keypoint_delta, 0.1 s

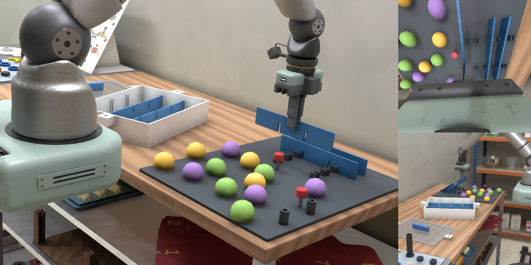R 247 380 1289, 1 100 0, 74 -1 67, 3. Base. Camera 499, 3 31 95, 100 -8 0

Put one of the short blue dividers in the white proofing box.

R458483523503501502495501497 B500500500
